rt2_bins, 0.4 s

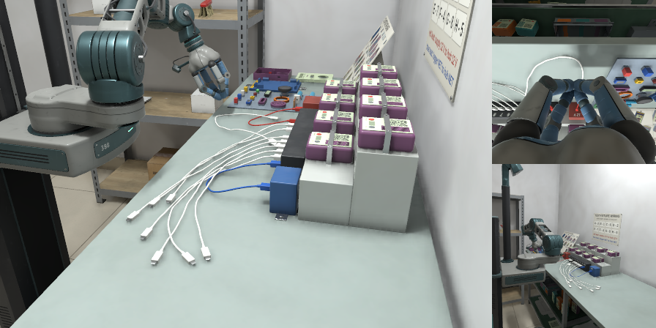R 286 473 879, 47 2 -88, 59 74 33, 3, tips 0 -11 158, 10 0 158, 0 11 159, -11 0 158. Base. Camera 743 -795 1276, -26 86 -44, 96 28 -1

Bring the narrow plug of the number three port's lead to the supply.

0 142 114 140 127 129 124 211 128 114 129 145 128 131 128 145 130 113 128 130 128 128 128
